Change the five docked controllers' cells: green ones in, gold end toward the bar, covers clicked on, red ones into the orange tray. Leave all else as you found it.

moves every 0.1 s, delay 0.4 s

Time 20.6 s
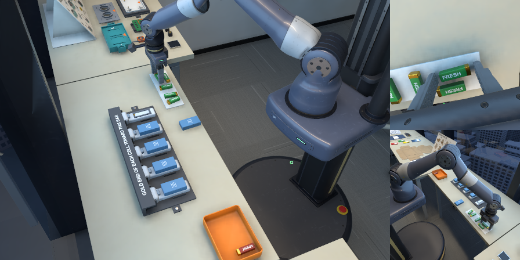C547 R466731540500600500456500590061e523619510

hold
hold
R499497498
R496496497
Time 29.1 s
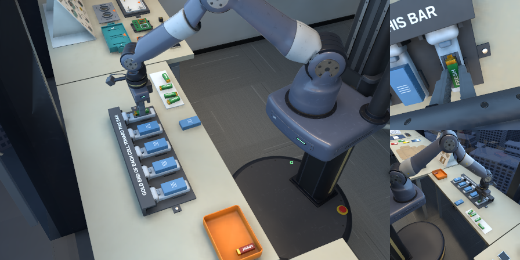C547 R456726485500600500463500593015e518612479

R501492500
R504486500
R517485500
R531487500500500500523
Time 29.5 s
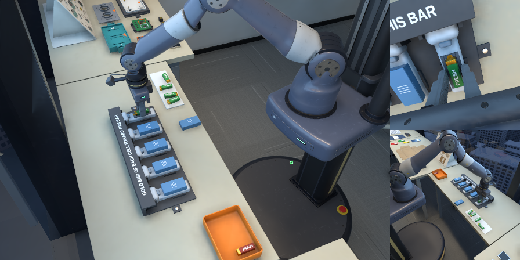C547 R456727485500600500463500593024e518612479

R545491501
R552497501
R548506500
R536513500
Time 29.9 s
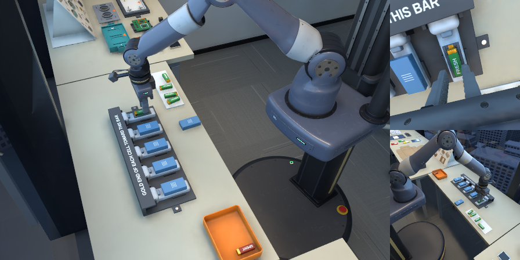C547 R461722485500600500463500593024e521608479

R521515500
R508513500
R502508500
hold
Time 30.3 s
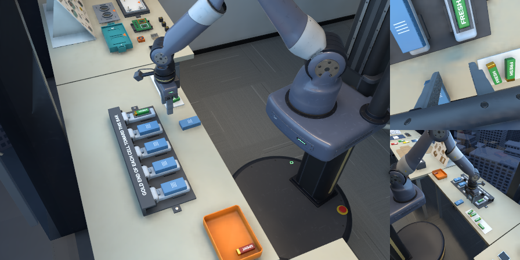C547 R480722485500600500463500593047e530597480

hold
hold
R507498496
R515497491
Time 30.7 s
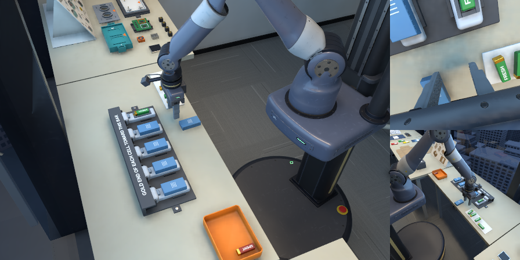C547 R484727485500600500463500593047e529598480

R526498485500499500500
R532499482500498500500
R527501485500498500500
R517502491
R508502496500499500500
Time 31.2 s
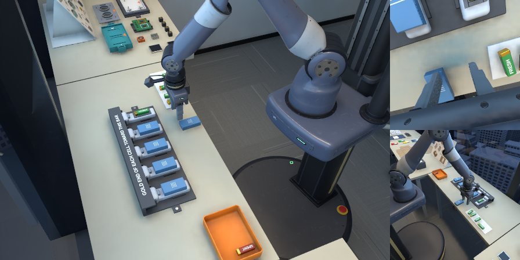C547 R488727483500600500463500593047e530596479

hold
hold
hold
hold
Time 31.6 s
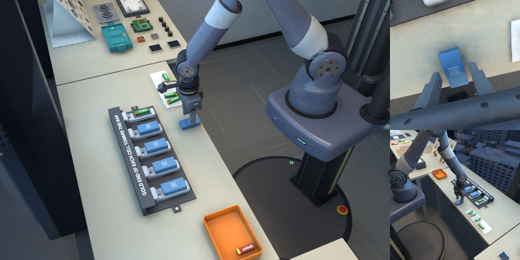C547 R498727477500600500460500592047e533593476

R500503500
R500507501499499500500
R500511501
R500514500
R500510500
R501505500500500500477
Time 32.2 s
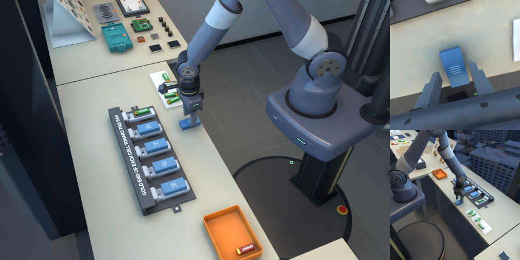C547 R498728477500600500460500592047e533593476

hold
hold
R500499500
R500497500
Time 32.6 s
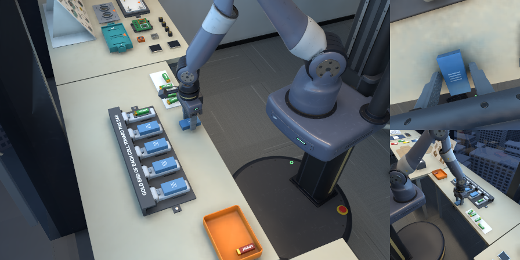C547 R498733477500600500459501591047e529597476

R500490500
R500481500
R497472501
R490469503
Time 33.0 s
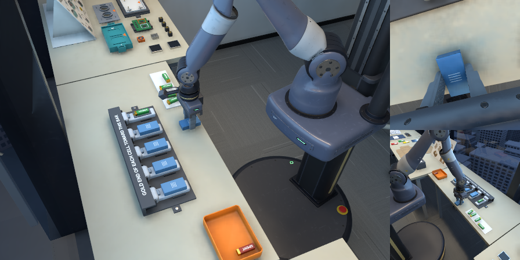C547 R498733477500600500459501591034e529597476

R472477506500501500500
R453489509
R442497511500501500500
R439500511500502501500
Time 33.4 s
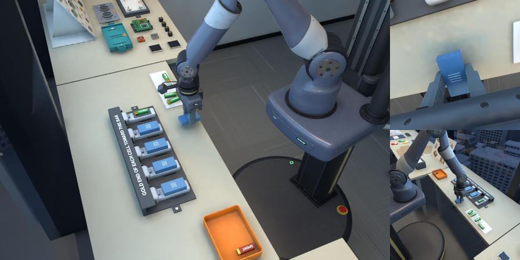C547 R497726478500600500459500591034e534592476

R443501510
R449501510501501501500
R463503508501501501500
R479505504500501500500
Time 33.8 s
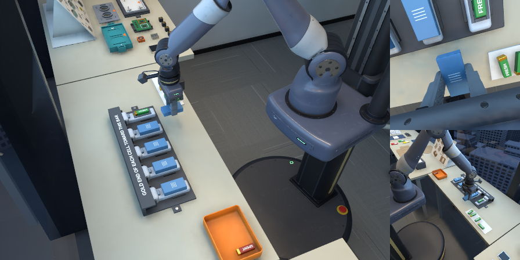C547 R479719481501600499460501592034e531595477

R492503501
R498500500
R501499500500500501500
hold
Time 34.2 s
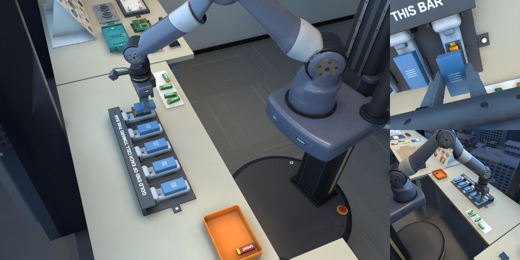C547 R458720485500600500462500593034e521607479

hold
R501506500
R501511500
R501512500
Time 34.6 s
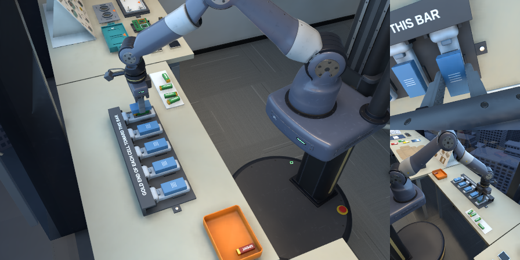C547 R455721485500600500462500593034e520609479

R501509500
R501508500
R501508500
R501509500
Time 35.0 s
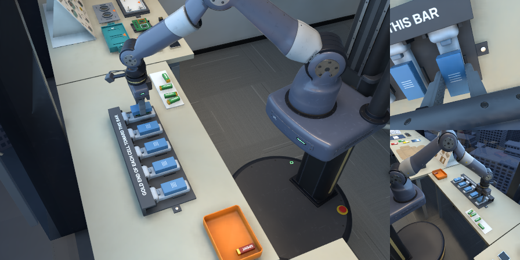C547 R456724485500600500462500593034e519610479

R501513500
R501515500
R501516500
R501517500
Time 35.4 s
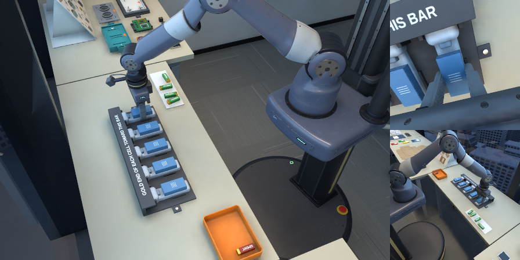C547 R456727485500600500462500593034e518612480

R501516500
R501509500
R501503500
R501502500
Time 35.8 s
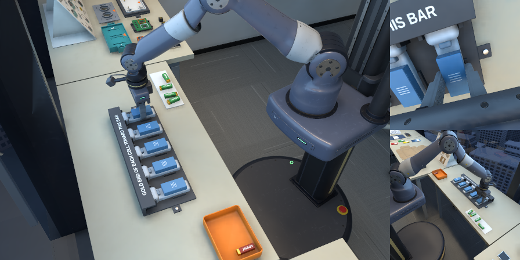C547 R456727485499600500463500593034e518613480

hold
hold
R500499500
hold
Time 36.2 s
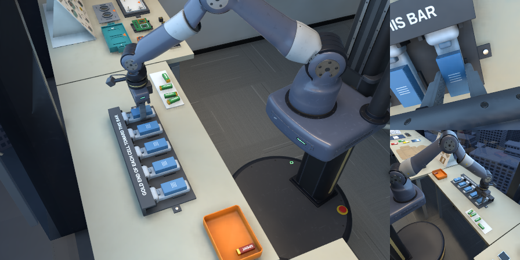C547 R456727485500600500463500593034e518612480

hold
hold
hold
R501500500500500500513
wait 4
R501499500
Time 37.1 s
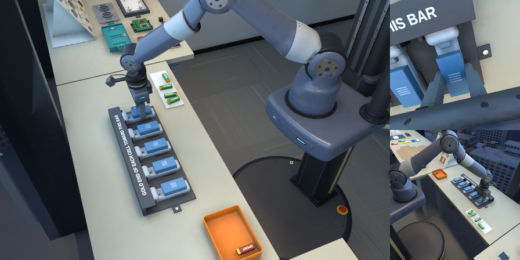C547 R455727485500600500462500593034e518612480

R501497500
R501492500
R502487498
R506484488
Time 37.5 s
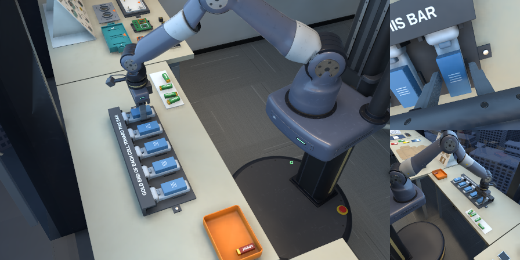C547 R455727485500600500462500593047e518612480

R510485476
R515491463
R517498458
R514504466
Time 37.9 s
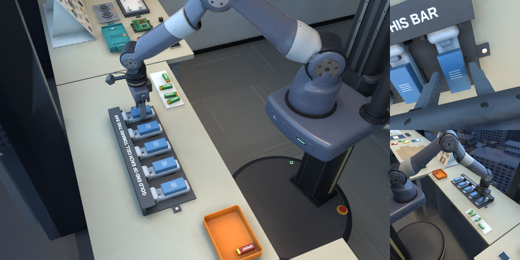C547 R456724485500600500462500593047e519611479

R508508480
R504513491
R502515497
R501510500
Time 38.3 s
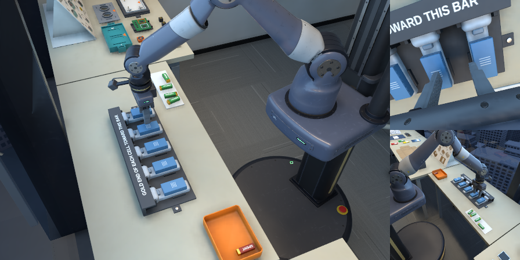C547 R461721471500600500462500593047e523605471

R500503501
hold
hold
R501499500500500500477
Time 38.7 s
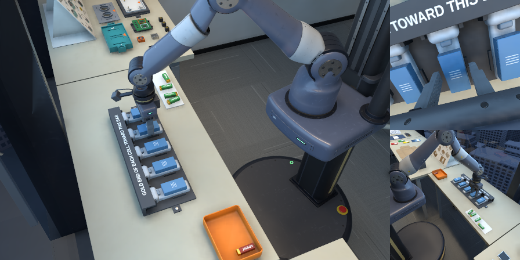C547 R464726465500600500463500593047e521606468

R501500500
hold
hold
hold
